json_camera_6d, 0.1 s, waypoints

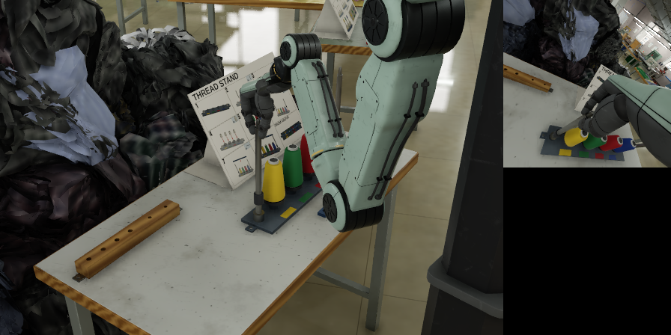R 15 -93 1437, 1 85 52, -61 -41 68, 2, tips 19 40 149, 24 68 150, 8 54 84, -14 50 75. Camera 1695, -1 -86 -51
{"arm": {"position": [0.015, -0.093, 1.437], "rotation": [-0.794, 0.320, -0.516, -0.608, -0.408, 0.681], "gripper": 0.002, "thumb": [0.019, 0.040, 0.149], "index": [0.024, 0.068, 0.150], "middle": [0.008, 0.054, 0.084], "ring": [-0.014, 0.050, 0.075]}}

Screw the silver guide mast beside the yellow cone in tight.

{"arm": {"position": [0.016, -0.094, 1.437], "rotation": [-0.795, 0.321, -0.515, -0.607, -0.415, 0.678], "gripper": 0.001, "thumb": [0.024, 0.039, 0.149], "index": [0.022, 0.070, 0.150], "middle": [0.008, 0.054, 0.083], "ring": [-0.014, 0.050, 0.074]}}
